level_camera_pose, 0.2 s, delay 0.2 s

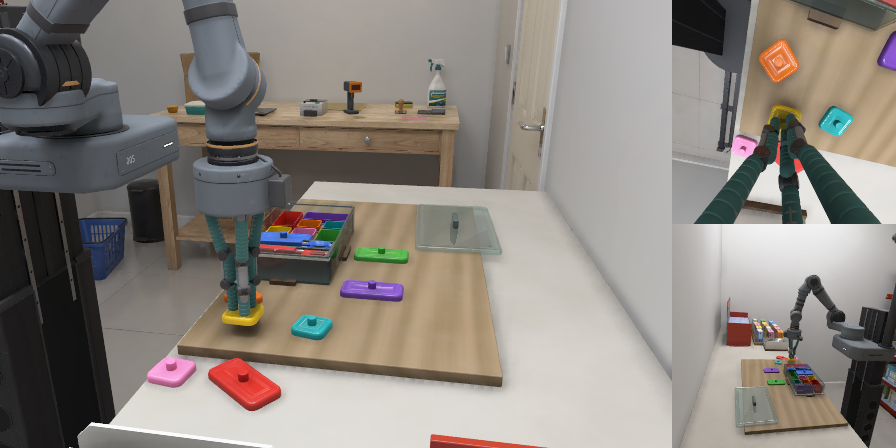R -129 351 690, 0 100 0, 67 0 74, 11. Base. Camera 409, 0 33 95, 100 0 0
R468588423500600500567500574011 B500500500

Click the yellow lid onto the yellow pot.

R469575439500600500567500575000
